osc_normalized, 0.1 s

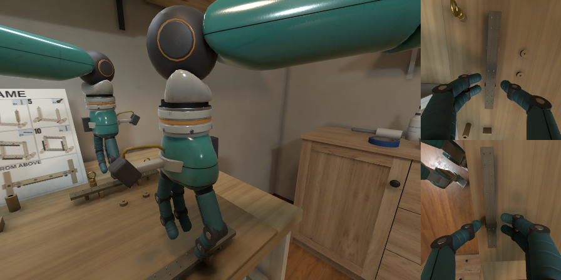R 411 29 71, 1 0 -100, 75 66 1, 34, tips 0 -26 146, 12 25 146, -12 25 147. L 625 246 73, 0 0 -100, -75 -66 1, 33, tips 0 26 145, 12 -24 146, -12 -24 146. Base. Head 0 15. Camera 201 0 264, 96 0 -27, 0 -100 0

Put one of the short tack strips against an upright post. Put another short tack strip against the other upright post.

[-0.006, 0.000, -0.050, 0.000, 0.000, 0.000, 0.47, 0.000, 0.000, 0.000, 0.000, 0.000, 0.000, 0.000, 0.000, 0.000, 0.000, 0.000, -0.045, 0.000, 0.000, 0.000, 0.47, 0.000, 0.000, 0.000, 0.000, 0.000, 0.000, 0.000, 0.000, 0.000, 0.000, 0.000, 0.000, 0.000, 0.000]
